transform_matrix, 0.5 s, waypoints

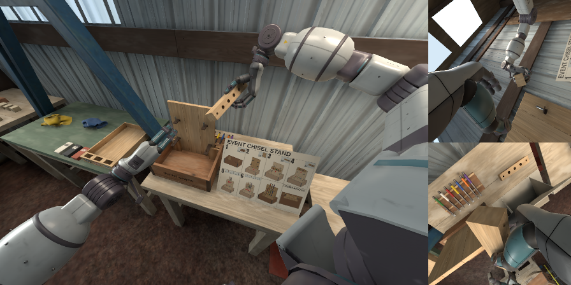R 601 -432 433, 33 83 -45, -45 -29 -85, 35, tips 21 31 153, 30 86 154, 6 87 155. L 567 -104 362, 65 -74 -17, 37 50 -78, 74, tips 21 -11 153, 30 -105 155, 6 -106 154. Base. Head -32 44. Camera 122 -44 735, 61 -38 -69, -53 -85 0
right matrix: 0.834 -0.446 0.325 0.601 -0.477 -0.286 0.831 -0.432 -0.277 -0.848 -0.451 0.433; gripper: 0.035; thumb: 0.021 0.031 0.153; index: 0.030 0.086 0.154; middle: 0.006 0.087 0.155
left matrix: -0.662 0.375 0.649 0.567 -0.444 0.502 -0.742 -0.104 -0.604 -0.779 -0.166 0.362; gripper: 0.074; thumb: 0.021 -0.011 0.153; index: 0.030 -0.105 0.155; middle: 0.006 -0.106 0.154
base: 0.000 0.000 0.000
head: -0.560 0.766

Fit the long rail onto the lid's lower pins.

right matrix: 0.530 -0.637 0.560 0.597 -0.591 0.197 0.783 -0.313 -0.609 -0.745 -0.272 0.450; gripper: 0.020; thumb: 0.023 0.054 0.146; index: 0.029 0.071 0.151; middle: 0.006 0.076 0.152
left matrix: -0.660 0.383 0.646 0.572 -0.438 0.503 -0.745 -0.111 -0.611 -0.775 -0.164 0.364; middle: 0.006 -0.105 0.154
